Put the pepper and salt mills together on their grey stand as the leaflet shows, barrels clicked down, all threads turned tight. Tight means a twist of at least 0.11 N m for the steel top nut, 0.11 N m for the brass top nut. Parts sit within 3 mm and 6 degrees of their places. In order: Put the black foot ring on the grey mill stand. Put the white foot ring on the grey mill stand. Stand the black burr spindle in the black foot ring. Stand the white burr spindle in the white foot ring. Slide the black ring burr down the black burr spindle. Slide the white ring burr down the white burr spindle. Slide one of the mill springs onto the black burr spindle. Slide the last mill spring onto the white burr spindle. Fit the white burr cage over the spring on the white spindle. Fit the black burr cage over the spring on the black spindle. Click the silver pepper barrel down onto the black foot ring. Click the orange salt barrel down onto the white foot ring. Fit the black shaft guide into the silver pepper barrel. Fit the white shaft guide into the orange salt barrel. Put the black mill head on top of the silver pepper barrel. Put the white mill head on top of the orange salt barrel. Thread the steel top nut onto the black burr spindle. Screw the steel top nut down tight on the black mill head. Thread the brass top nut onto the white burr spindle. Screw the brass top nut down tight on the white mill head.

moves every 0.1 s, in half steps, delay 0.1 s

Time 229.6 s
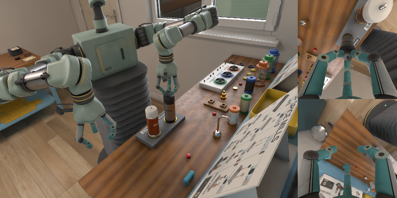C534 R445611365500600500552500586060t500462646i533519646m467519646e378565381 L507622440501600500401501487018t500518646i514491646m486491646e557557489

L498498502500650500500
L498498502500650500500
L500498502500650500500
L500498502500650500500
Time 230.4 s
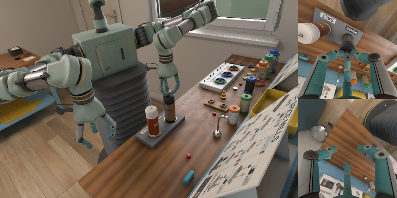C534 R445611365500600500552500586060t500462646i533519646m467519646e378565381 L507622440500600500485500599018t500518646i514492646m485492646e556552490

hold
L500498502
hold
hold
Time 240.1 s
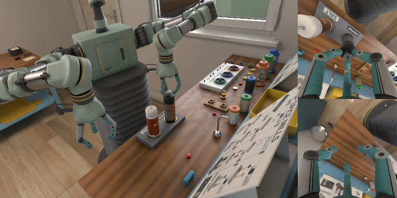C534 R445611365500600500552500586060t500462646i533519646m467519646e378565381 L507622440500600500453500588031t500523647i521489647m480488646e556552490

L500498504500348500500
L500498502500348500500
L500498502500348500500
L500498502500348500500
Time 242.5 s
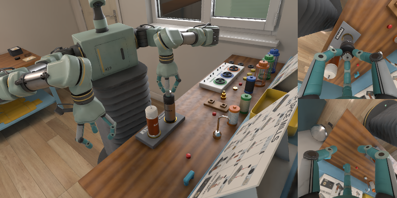C534 R445611365500600500552500586060t500462646i533519646m467519646e378565381 L507622440500600500592500540031t500523647i521489647m480488646e559578485

Lt500496500i495502499m503502500
Lt500495500
L498498500t500495500i495502500m504502500
Lt500495500i496502500m504502500
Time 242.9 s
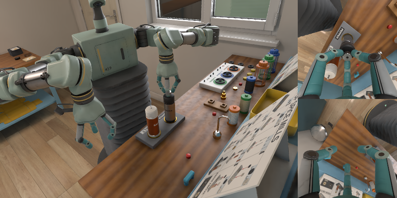C534 R445611365500600500552500586060t500462646i533519646m467519646e378565381 L507622440500600500592500540024t500519647i517490646m482490646e559578485

Lt500497500i496502500m504502500
L500498502500508500500t500497499i496502498m503502499
L500500502500548500500t500493496i491505495m508505495
L500500502500592500500t500489494i487508492m513508492
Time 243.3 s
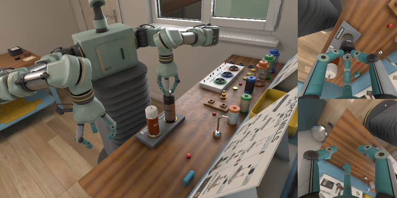C534 R445611365500600500552500586060t500462646i533519646m467519646e378565381 L507622440500600500593500537021t500518647i515491647m484490647e559578485

L500500502500628500500
L500498504500644500500
L500498504500650500500
L500498504500652500500i489509494
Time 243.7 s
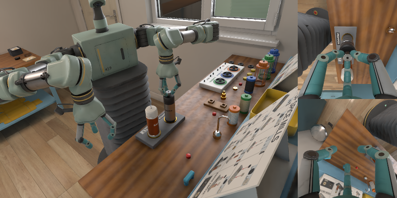C534 R445611365500600500552500586060t500462646i533519646m467519646e378565381 L507622440500600500595500470019t500517646i514491646m484491646e559573486

L500498502498652500500
L500498502498652500500
L500498502500652500500
L500498504500652500500
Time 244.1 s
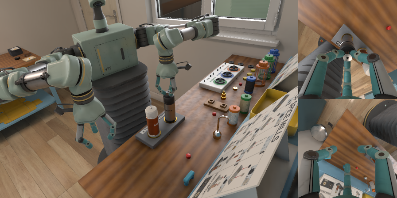C534 R445611365500600500552500586060t500462646i533519646m467519646e378565381 L507622440500600500540500408019t500517646i514491646m484491646e559567487

L500498502500652500500
L498498502500654500500
L498498502500654500500
L500498504500652500500
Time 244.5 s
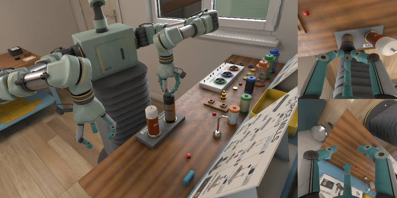C534 R445611365500600500552500586060t500462646i533519646m467519646e378565381 L507622440500600500457500410019t500517646i514491646m485491646e558562488

L500498504500652500500
L500498504500652500500
L500498502500654502500
L500498502500652500500
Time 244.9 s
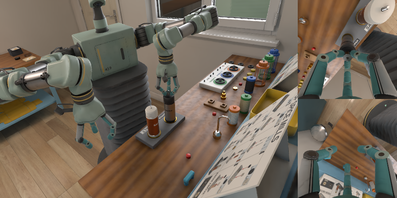C534 R445611365500600500552500586060t500462646i533519646m467519646e378565381 L507623440500600500404500473019t500517646i515491646m485491646e558558489

L500498502500652500500
L500498502500652500500
L500498504500654500500i489510493m512506494
L500498504500654500500
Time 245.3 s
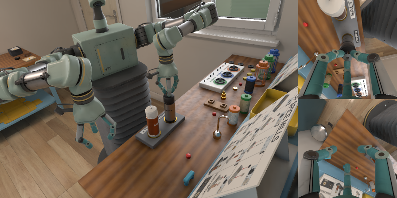C534 R445611365500600500552500586060t500462646i533519646m467519646e378565381 L507623440500600500416500555019t500517646i515491646m485491646e557555489

L500498504500652500500
L500498502500644500500
L498498502500604500500
L500498502500560500500
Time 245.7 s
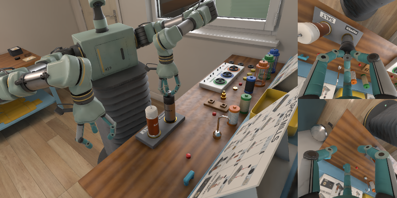C534 R445611365500600500552500586060t500462646i533519646m467519646e378565381 L507623440500600500484500599019t500517646i515492646m485491646e556552490

hold
hold
hold
hold
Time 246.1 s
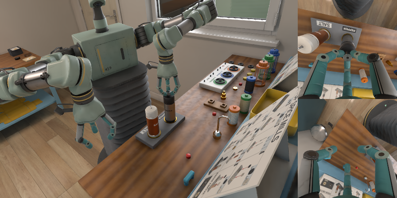C534 R445611365500600500552500586060t500462646i533519646m467519646e378565381 L507623440500600500501500600020t500518646i515491646m484491646e556551490

Lt500495498i494505497m506503497
Lt500499500i499500500m501500500
L498496502t500501500i501499500m499499500
Lt500503500i502499500m498499500
Lt500504500i503499500m497498500
hold
Li503499500m499499500
L500498504t500501500i502499500m499500500
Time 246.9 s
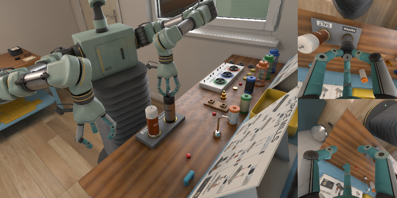C534 R445611365500600500552500586060t500462646i533519646m467519646e378565381 L507622440500600500501500600028t500522647i518490647m481488646e555551490

L500498504500496500500t500501500
L500498504500492500500i501499500m499500500
L500498502500468500500
L500498502500432500500
L500498502500396500500
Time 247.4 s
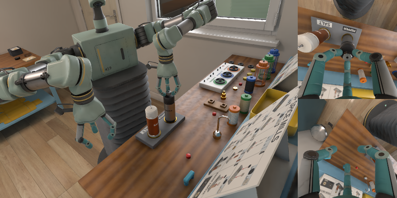C534 R445611365500600500552500586060t500462646i533519646m467519646e378565381 L507622440500600500496500600030t500523647i520489647m480488646e556551490

L500498502500372500500
L500498502500360500500
L500498502500356500500
L500498502500354500500
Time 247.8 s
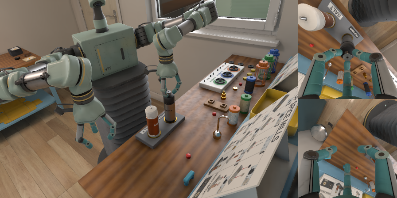C534 R445611365500600500552500586060t500462646i533519646m467519646e378565381 L507622440500600500437500578030t500523647i520488647m480488646e556553490

L500498504500352500500
L498498504500352500500
L498498504500352500500
L500498502500352498500
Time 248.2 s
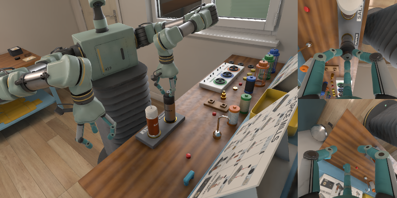C534 R445611365500600500552500586060t500462646i533519646m467519646e378565381 L507622440500600501400500506030t500523647i520488647m480488646e557556489

L500498502500352498500
L500498502500352498500
L498498502498352500500
L500498504498352500500
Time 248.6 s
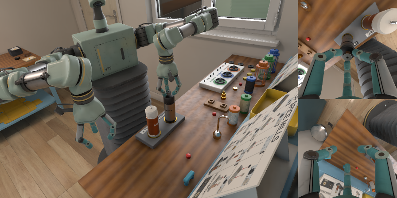C534 R445611365500600500552500586060t500462646i533519646m467519646e378565381 L507622440500600501428501431030t500523647i520488647m480488646e558560488

L500498502500352500500
L500498504500352500500
L500498502500352500500
L498498502500352500500
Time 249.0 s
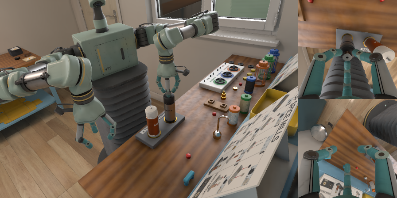C534 R445611365500600500552500586060t500462646i533519646m467519646e378565381 L507622440500600500503500400030t500523647i520488647m480488646e559564488

L500498502500352500500
L500498502500352500500e502542490
L500498504500354500500
L498498504500354500500
